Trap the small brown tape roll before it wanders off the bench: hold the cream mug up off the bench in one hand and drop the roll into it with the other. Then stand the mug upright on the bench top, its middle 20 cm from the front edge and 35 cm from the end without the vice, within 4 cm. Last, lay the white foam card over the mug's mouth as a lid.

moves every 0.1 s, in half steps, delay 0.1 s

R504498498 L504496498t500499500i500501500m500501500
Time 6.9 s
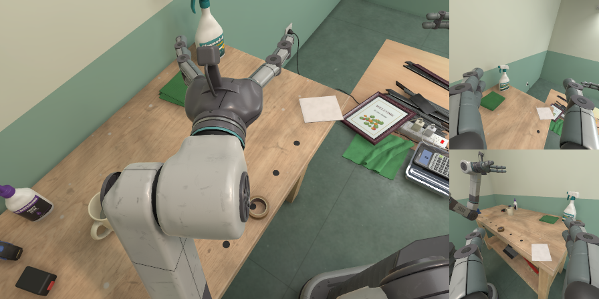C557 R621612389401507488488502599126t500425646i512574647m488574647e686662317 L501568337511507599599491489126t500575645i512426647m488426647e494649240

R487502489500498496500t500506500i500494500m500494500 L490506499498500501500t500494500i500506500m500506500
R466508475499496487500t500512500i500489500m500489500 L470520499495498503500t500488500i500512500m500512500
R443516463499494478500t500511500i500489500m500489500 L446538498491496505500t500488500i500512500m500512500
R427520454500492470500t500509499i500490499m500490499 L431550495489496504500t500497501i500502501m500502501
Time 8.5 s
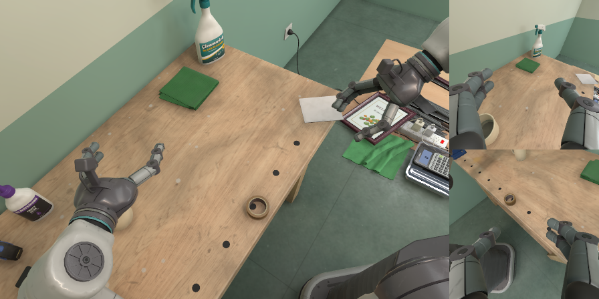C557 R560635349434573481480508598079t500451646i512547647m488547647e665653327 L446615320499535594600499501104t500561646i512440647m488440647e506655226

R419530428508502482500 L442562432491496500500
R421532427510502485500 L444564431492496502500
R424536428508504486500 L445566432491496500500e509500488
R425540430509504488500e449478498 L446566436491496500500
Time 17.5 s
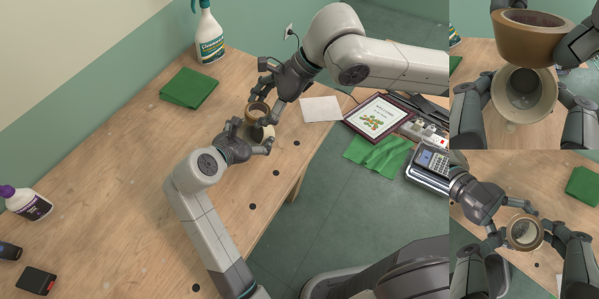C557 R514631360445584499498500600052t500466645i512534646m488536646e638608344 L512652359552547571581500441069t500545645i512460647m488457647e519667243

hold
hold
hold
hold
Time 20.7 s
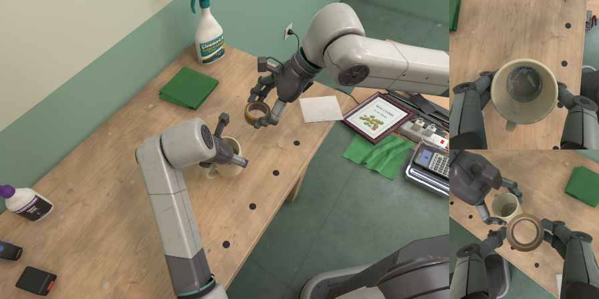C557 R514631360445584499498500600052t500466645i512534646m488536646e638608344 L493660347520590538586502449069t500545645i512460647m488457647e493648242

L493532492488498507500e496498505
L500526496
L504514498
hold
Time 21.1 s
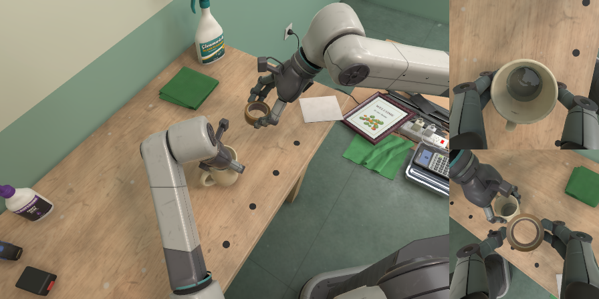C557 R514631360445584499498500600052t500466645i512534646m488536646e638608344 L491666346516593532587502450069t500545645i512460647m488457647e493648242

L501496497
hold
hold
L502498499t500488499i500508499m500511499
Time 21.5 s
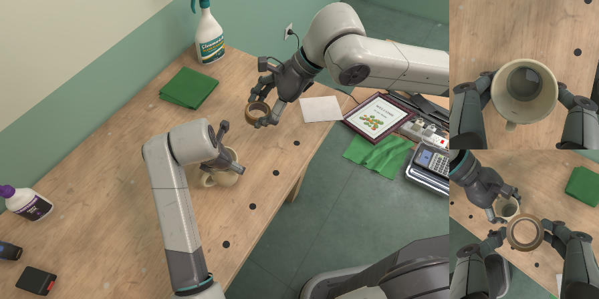C557 R514631359445584499498500600052t500466645i512534646m488536646e638608344 L491667346516593532587502450069t500545645i512460647m488457647e493648241

Lt500496500i500503500m500504500
Lt500501500i500499500m500499500
Lt500501500i500498500m500498500
Lt500501500i500497500m500498500
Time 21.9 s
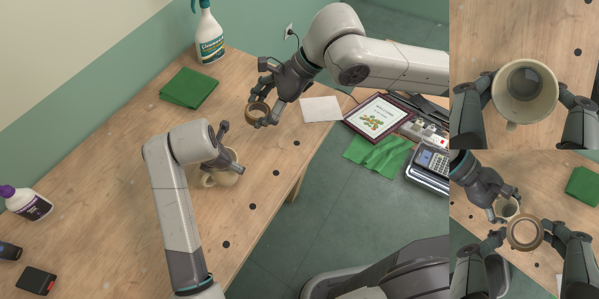C557 R514631359445584499498500600052t500466645i512534646m488536646e638608344 L491667346516593532587502450071t500547645i512460647m488457647e493648241

Lt500501500i500497500m500497500
Lt500505500i500493500m500494500
Lt500511500i500487500m500489500
Lt500509500i500488500
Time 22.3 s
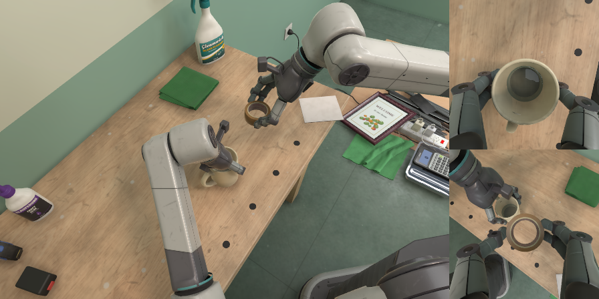C557 R514631360445584499498500600052t500466645i512534646m488536646e638608344 L491667346516593532587502450077t500549645i512457647m488454647e493648241

Lt500504500
hold
hold
hold
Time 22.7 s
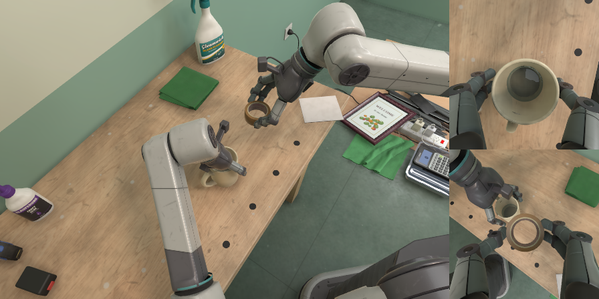C557 R514631359445584499498500600052t500466645i512534646m488536646e638608344 L491667346516593532587502450094t500556645i512445647m488445647e493648241

hold
hold
Rt500515498m500486498 L501496497507500496500
L502498495514500492500
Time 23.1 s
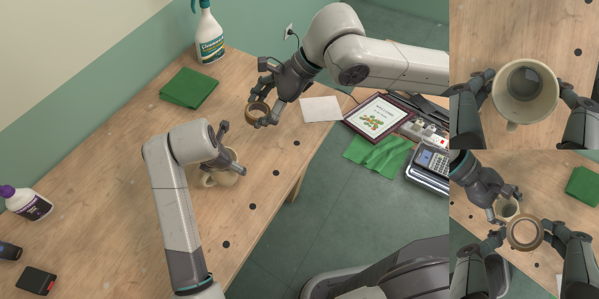C557 R514631360445584499498500600052t500466645i512534646m488536646e638608344 L491667346516593532587502450094t500556645i512445647m488445647e493648241

L501500493523498487500
L501500493528498485500
L500500491533498482500
L498500492535498481500
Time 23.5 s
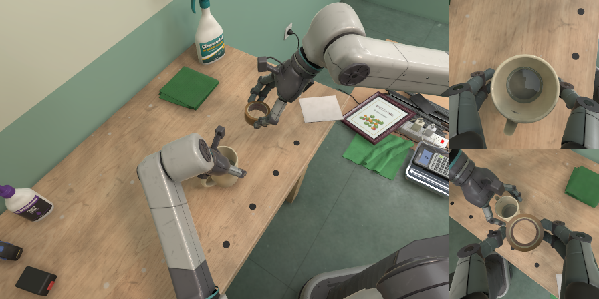C557 R514631359445584499498500600052t500465646i512534646m488535646e638608344 L491667346525585547587502451094t500556645i512445647m488445647e503655233

L498500492535500481500e566540482
L499502494535500481500
L501502493534500479500
L499500494531498481500
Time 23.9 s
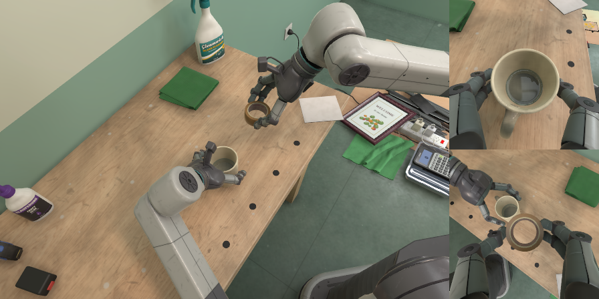C557 R514631359445584499498500600052t500465646i512534646m488535646e638608344 L490668345535567566588501452094t500556645i512445647m488445647e516662230

L501502493528498485500
L500500496523500487500
L503500496519500489500
L501498497514500492500
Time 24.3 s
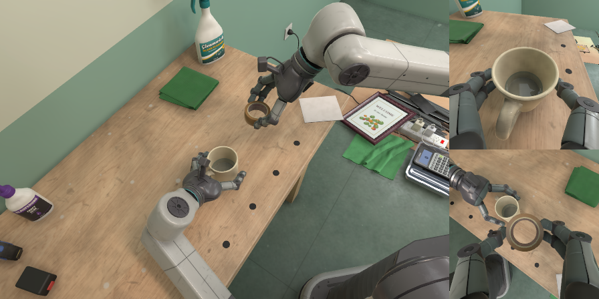C557 R514631359445584499498500600052t500465646i512534646m488535646e638608344 L490668344541549577588500452094t500556645i512445647m488445647e524666230

L501498497507500496500
hold
hold
hold
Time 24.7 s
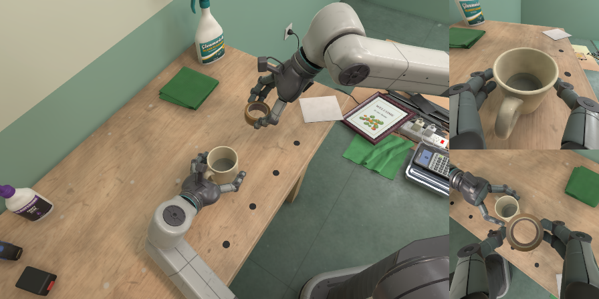C557 R514631360445584499498500600052t500465646i512534646m488535646e638608344 L490668344543544579588500453094t500556645i512445647m488445647e526667230

hold
hold
L503496501
hold
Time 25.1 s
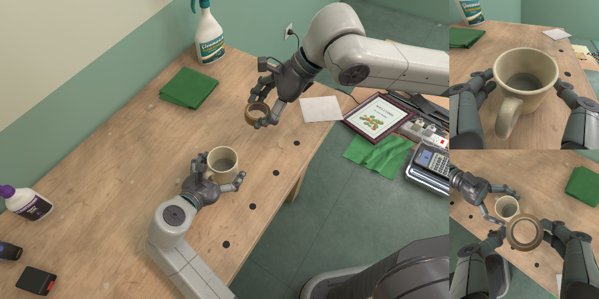C557 R514631359445584499498500600052t500465646i512534646m488535646e638608344 L490668344543544579588500453094t500556645i512445647m488445647e526667230

hold
hold
Lt500494500i500504499m500504499
hold
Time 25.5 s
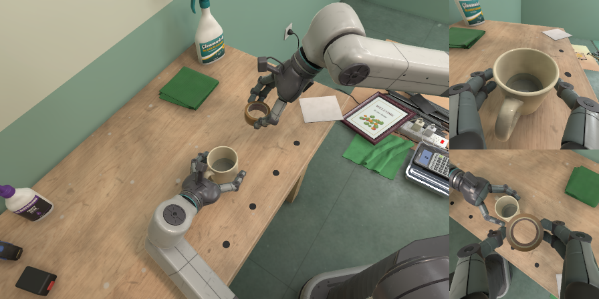C557 R514631359445584499498500600052t500465646i512534646m488535646e638608344 L490668344543544579588500453094t500556645i512445647m488445647e526667230

Li500504500m500504500
Li500505500m500506500
Li500506500m500506500
Lt500499500
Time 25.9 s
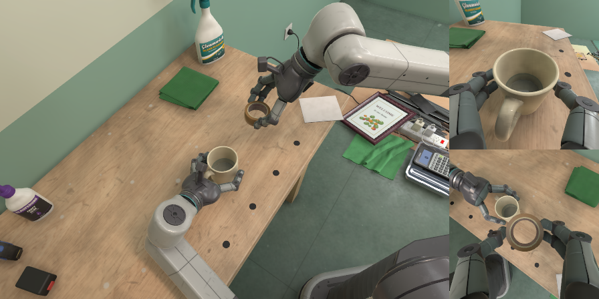C557 R514631359445584499498500600052t500465646i512534646m488535646e638608344 L490668344543544579588500453083t500550645i512451647m488451646e526667230

Lt500497500i500505500m500505500
Li500505500m500506500
Lt500496500i500505500
Lt500496500i500501500m500501500
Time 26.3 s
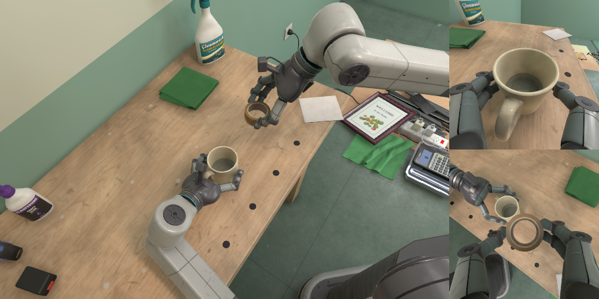C557 R514631360445584499498500600052t500465646i512534646m488535646e638608344 L490668344543544579588500453075t500548645i512456646m488456646e526667230

L504496498t500499500i500502500m500502500
Lt500492500i500506500m500507500
Lt500486499i500511499m500512499
Lt500484499i500513499m500513499
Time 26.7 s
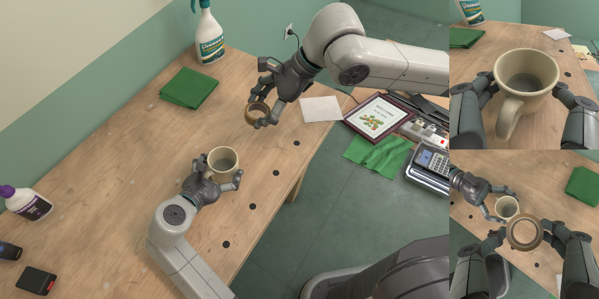C557 R514631360445584499498500600052t500465646i512534646m488535646e638608344 L490668344543544579588500453073t500547645i512457646m488457646e526667230

L504484500t500483499i500514499m500515499
L507462501i500514499e490500510
L519442510502504499500e484498516
L537430521502506499500e479496523
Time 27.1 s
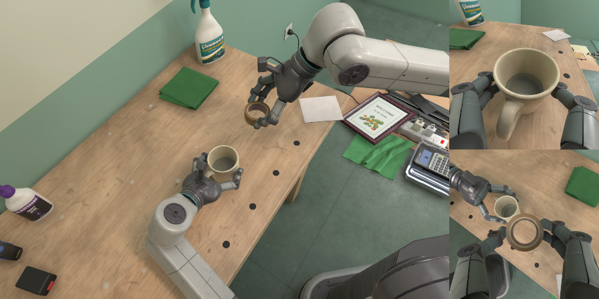C557 R514631360445584499498500600052t500465646i512534646m488535646e638608344 L491664345543545579588500453071t500546645i512458647m488458647e524667231

L555434534500510500500e477496529
L566450541500512500500e480500534
L570466544500512500500e485504535
L567472543500512500500e490504535
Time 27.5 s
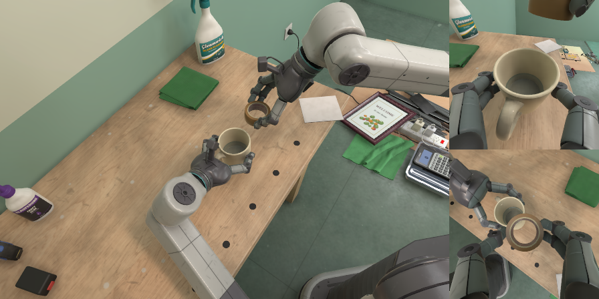C557 R514631359445584499498500600052t500465646i512534646m488535646e638608344 L502654352548544575584499446071t500546645i512459647m488458647e521666237

L554472532500508500500
L539472522502506499500
L525480512500504500500
hold
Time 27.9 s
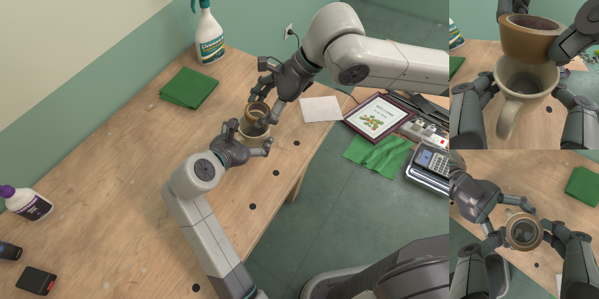C557 R514631360445584499498500600052t500465646i512534646m488535646e638608344 L512649359553544573581499442071t500546645i512459647m488458647e519666242

hold
hold
hold
R504504495
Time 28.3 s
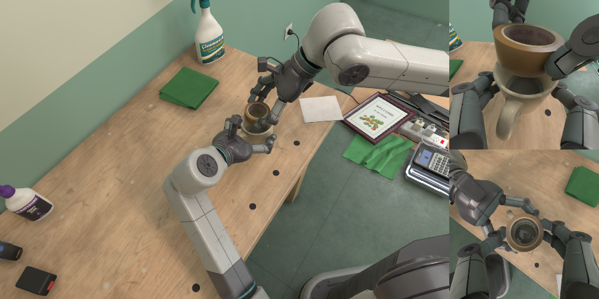C557 R514631360445584499498500600052t500465646i512534646m488535646e638608344 L512649359553544572581499441071t500546645i512459647m488458647e519666242

R504514495
R504512495
Rt500512497i500491499m500490498
Rt500504500i500497500m500497500
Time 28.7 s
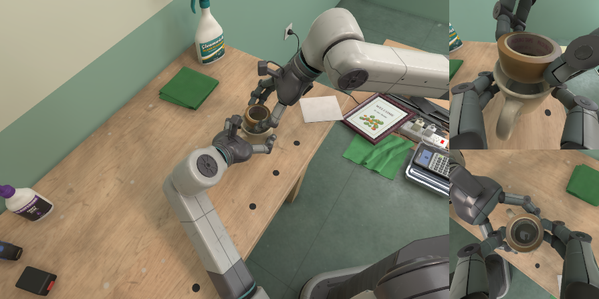C557 R514633359445584499498500600052t500465646i512534646m488535646e638609344 L513649359553544572581499441071t500546645i512459647m488458647e519666242

Rt500499500i500501500m500501500
Rt500499500i500501500m500501500
Rt500498500i500502500m500502500
Rt500498500i500502500m500502500
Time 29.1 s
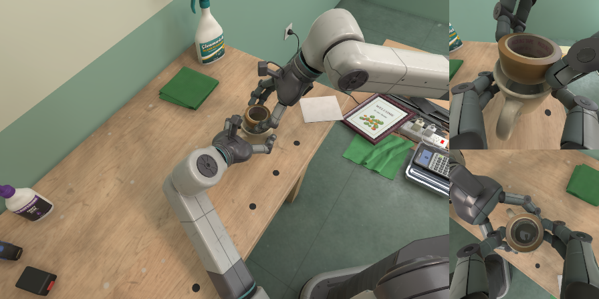C557 R514633359445584499498500600056t500463646i512535647m488537646e638609344 L512649359553544572581499441071t500546645i512459647m488458647e519666242

Rt500494500i500505500m500505500
Rt500491500i500509500m500509500
Rm500507500
hold
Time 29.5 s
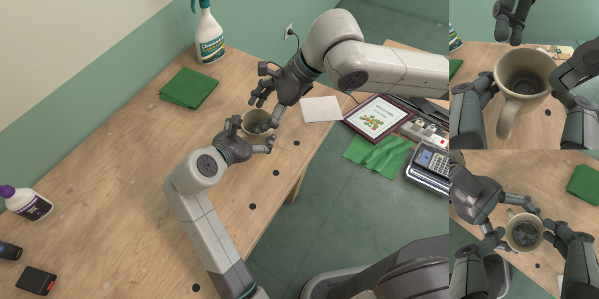C557 R514633359445584499498500600069t500456646i512541647m488543647e638609344 L512649359553544572581499441071t500546645i512459647m488458647e519666242

Rt500498499
hold
hold
hold
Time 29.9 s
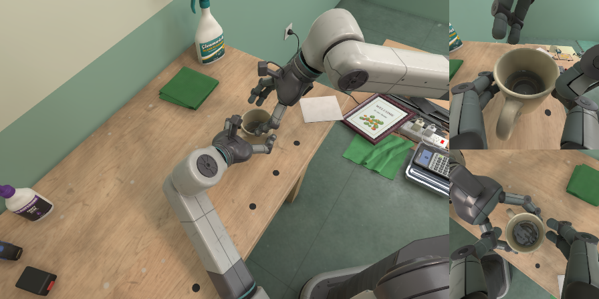C557 R514633359445584499498500600074t500453645i512545647m488545646e638609344 L512649359553544572581499441071t500546645i512459647m488458647e519666242

R514480501498504501500 L492506514501492502500
R527466508493510499500 L481520531501484502500
R536472519487518498500 L470538546501478502500
R535498526482524496500t500503500i500497500m500497500 L467546552500476500500e521512525
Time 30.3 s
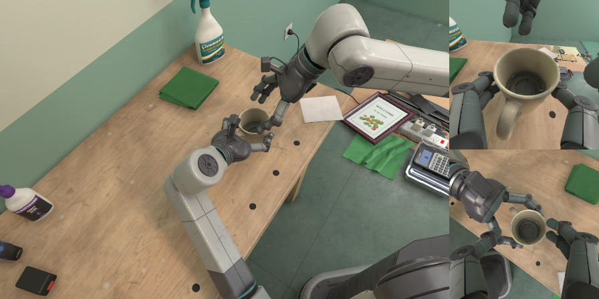C557 R517629360445584499503503600075t500453645i512545647m488545646e641608345 L509652363547544576585500447071t500546645i512459647m488458647e520667243

R531522531479528495500t500509500i500492500m500491500 L470552546500478500500e524514523
R526536534477532496500t500512500i500488500m500488500 L476552536501482502500
R523546533477534496500t500512500i500488500m500488500 L487546518501488502500
R520548532477532496500t500512500i500488500m500488500 L496536509t500487499i500510499m500511499
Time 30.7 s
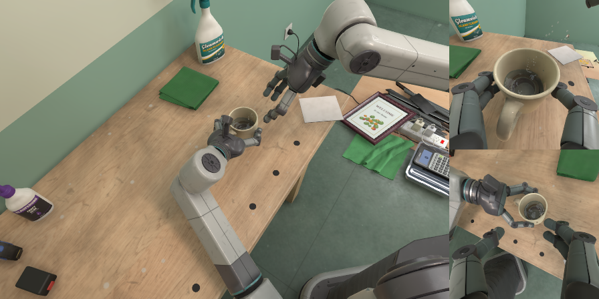C557 R522634366447585498521516597061t500460645i512538647m488538647e643612346 L504663372537544582591500458071t500546645i512459647m488458647e524669246

R521548534478532494500t500512500i500488500m500488500e503514496 L501522502t500496500i500503500m500504500
R521544534478534494500t500501500i500498500m500499500e503512496 L500508500t500501500i500499500m500499500
R524540535479534495500t500506499i500494499m500495499e503512496 Lt500501500i500499500m500499500
R524538535479534495500t500504500i500496500m500496500e502514495 Lt500501500i500498500m500498500
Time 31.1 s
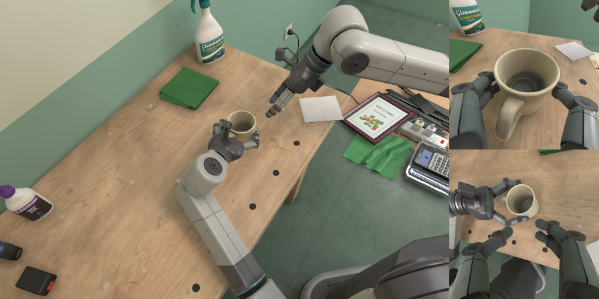C557 R526644373450586496543529586036t500473645i512526647m488526647e644615345 L503668374535544583592501461073t500548645i512458647m488457647e526670246

R525534537479536495500t500505499i500496499m500496499e503510496 Lt500502500i500498500m500497500
R524530535482536496500t500509498i500493498m500493499 L502498495t500505500i500493500m500493500
R525522537482534496500t500500501i500499500m500500501 L496488484t500512500i500488500m500488500
R526520536482534496500t500504499i500496499m500497499 L490480469t500510500i500488500m500489500
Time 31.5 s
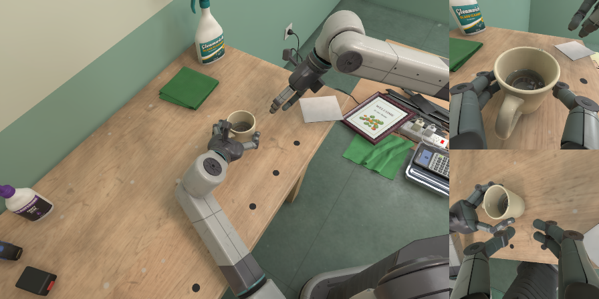C557 R531652382451587496565539565024t500479644i512520645m488521646e646619345 L503668373535544583592500461082t500552645i512453647m488453647e526669245

R528516535480536497500t500497501i500502501m500501501 L478470448498500501500t500505500e489494476
R529516536482536496500 L467462431495502503500e482488467
R529516536482536496500 L456454419491502505500e467480461
R528518535482536496500 L449452412487504505500e455474461
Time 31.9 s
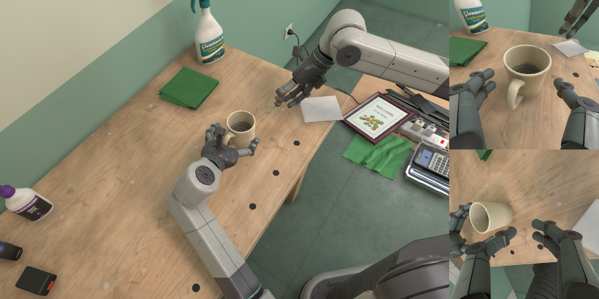C557 R536657390453588496580545541027t500478645i512521646m488522647e647620345 L497663362535547581592501460098t500558646i512443647m488444647e522667238

R528528535483534498500 L445452409483506507500
R528538535485532497500 L443454413482506508500
R524552528487528498500 L446458422482506510500
R518558520490522499500 L451464431484506509500
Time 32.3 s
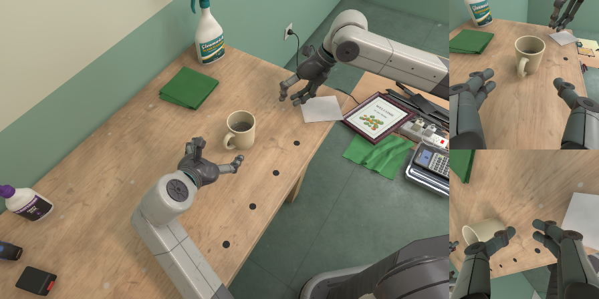C557 R541664397454589496587546516028t500477645i512522646m488522647e648622344 L485654345535557574591500458098t500558646i512443647m488443647e512660230

R511554512495512498500 L459470443485506506500
R507542505497506499500 L470476457487504505500e469476494
R504522498 L484484475
hold
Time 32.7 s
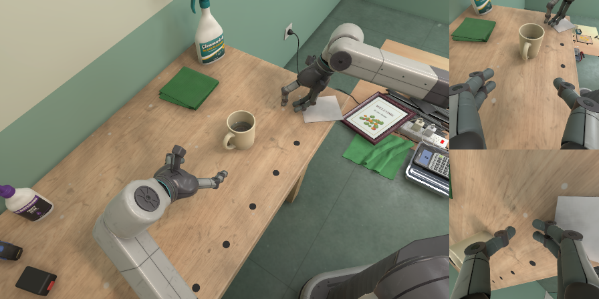C557 R543674400454589496589546506028t500477645i512522646m488522647e647625342 L477649334534565567589500454098t500558646i512443647m488443647e506655228

R504496498
hold
R502498499
R501500497
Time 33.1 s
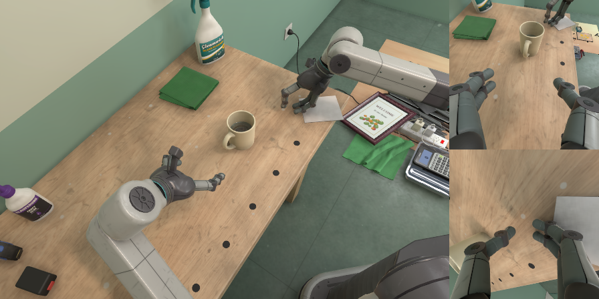C557 R543675400454589497589546506028t500477645i512522646m488522647e647625342 L477649333534566567589500454098t500558646i512443647m488443647e506655227

R503504496 L502496499
R503504496
R504504498
R502502499
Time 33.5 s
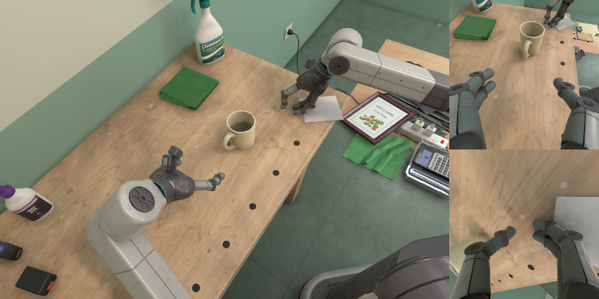C557 R543676399454589497589546506028t500477645i512522646m488522647e646625342 L477649334534566567589500454098t500558646i512443647m488443647e506655227

R504504498
R503502496
R503504496m500501500
R501496497
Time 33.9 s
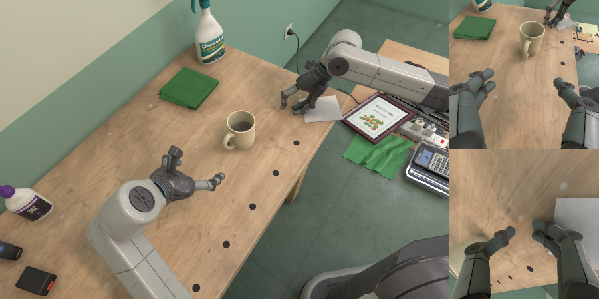C557 R543677400454589497589546506027t500477645i512521646m488521646e646625342 L477649334534566567589500454098t500558646i512443647m488443647e506655228

Ri500502501
Rm500502501
R504496498
Rm500501500
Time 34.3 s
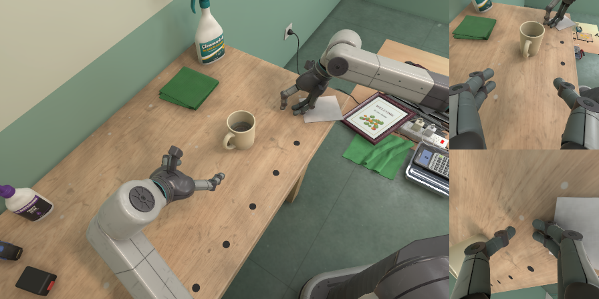C557 R543677400454589497589546506028t500477645i512522647m488522647e646625342 L477649334534566567589500454098t500558646i512443647m488443647e506655228

hold
R506498499
R511500499
R515500499
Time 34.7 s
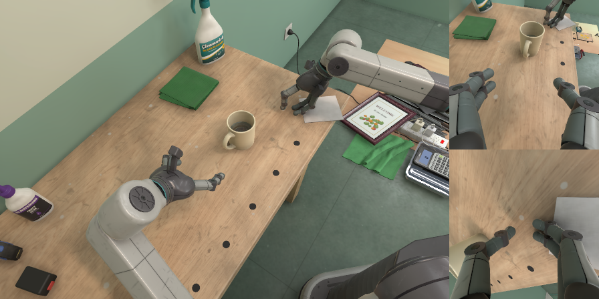C557 R543677400454589497589546506028t500477645i512521647m488522646e647626342 L477649334534566567589500454098t500558646i512443647m488443647e506655228

R521498500
R525498500
R530498501
R530498500i500503501
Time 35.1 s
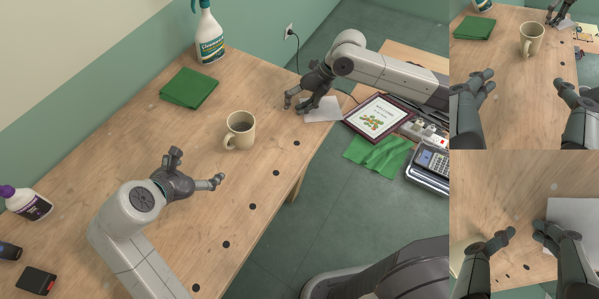C557 R547677400454589497589546506027t500477645i512521646m488521646e651628343 L477649334534566567589500454098t500558646i512443647m488443647e506655228

R529498502m500502501
R523498501
R519498501i500504500
hold
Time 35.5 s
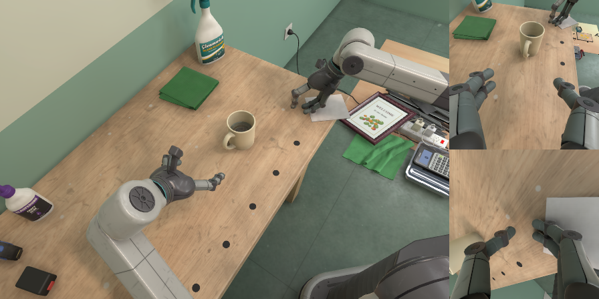C557 R551677401454589497589546506027t500477645i512521647m488521646e655630343 L477649334534566567589500454098t500558646i512443647m488443647e506655228

R506498499m500503501
Ri500504501
hold
hold
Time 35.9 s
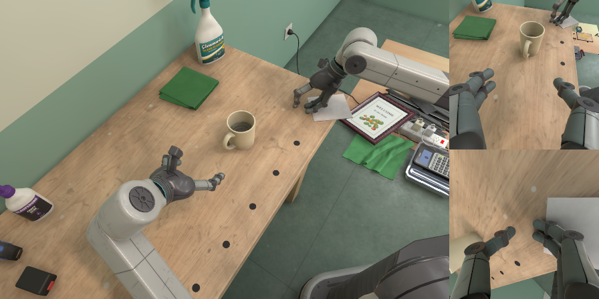C557 R552677401454589497588546506028t500477645i512522646m488521646e656630343 L477649334534566567589500454098t500558646i512443647m488443647e506655228

R518482499499500507500m500503501
R537466500498500517500
R558458507498498526500i500500501m500501500
R570462507498496533500i500498500m500499500e591534495
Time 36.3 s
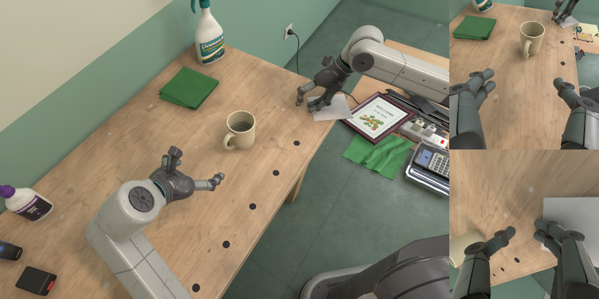C557 R557673401448585496585553506030t500477645i512525647m488524647e666634343 L477649334534566567589500454098t500558646i512443647m488443647e506655228

R578472509496496539500m500498499
R584482511495496541500i500498499
R585492510495496541500
R582500508495496541500
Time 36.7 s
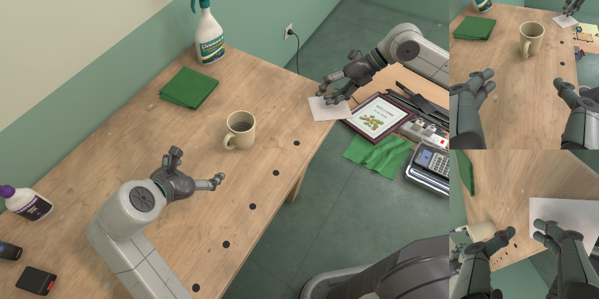C557 R572668403427568493568573507028t500477645i512523647m488522647e685643339 L477649333534566567589500454098t500558646i512443647m488443647e506655227

R579506502495498541500
R575510495495498541500
R570514486495500541500
R567522481495500541500
